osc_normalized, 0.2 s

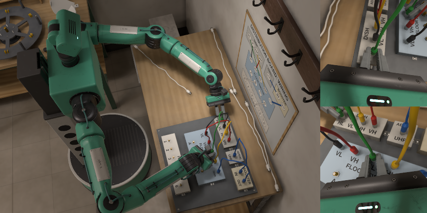R 581 -451 42, 64 37 -67, 50 -87 0, 13. L 684 -288 47, -1 -75 -66, -100 0 1, 14. Base. Camera 339 -1004 1542, 4 50 -87, 97 -22 -9

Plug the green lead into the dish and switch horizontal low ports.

[0.000, 0.000, 0.000, 0.000, 0.000, 0.000, 1.00, 0.000, 0.000, 0.000, 0.000, 0.000, 0.000, 1.00, 0.000, 0.000, 0.000]
